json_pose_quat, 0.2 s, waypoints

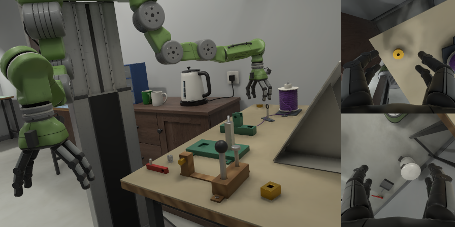R 461 -314 79, 0 0 -100, 57 82 0, 126, tips 18 -74 147, 18 74 147, -18 74 147, -18 -74 147. L 192 739 56, 0 0 -100, 99 -14 0, 86, tips 19 51 147, 18 -51 147, -18 -51 147, -18 51 147. Base. Camera 1053 -365 322, -82 52 -22, 55 82 -12
{"right": {"position": [0.461, -0.314, 0.079], "rotation": [0.001, 0.297, 0.955, 0.001], "gripper": 0.126, "thumb": [0.018, -0.074, 0.147], "index": [0.018, 0.074, 0.147], "middle": [-0.018, 0.074, 0.147], "ring": [-0.018, -0.074, 0.147]}, "left": {"position": [0.192, 0.739, 0.056], "rotation": [0.001, 0.756, 0.655, 0.001], "gripper": 0.086, "thumb": [0.019, 0.051, 0.147], "index": [0.018, -0.051, 0.147], "middle": [-0.018, -0.051, 0.147], "ring": [-0.018, 0.051, 0.147]}, "base": [0.000, 0.000, 0.000]}

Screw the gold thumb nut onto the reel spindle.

{"right": {"position": [0.461, -0.314, 0.080]}, "left": {"position": [0.192, 0.741, 0.017], "rotation": [-0.002, 0.758, 0.652, 0.000], "gripper": 0.071, "thumb": [0.019, 0.044, 0.147], "index": [0.018, -0.042, 0.147], "middle": [-0.018, -0.042, 0.147], "ring": [-0.018, 0.042, 0.147]}, "base": [0.001, 0.000, -0.001]}
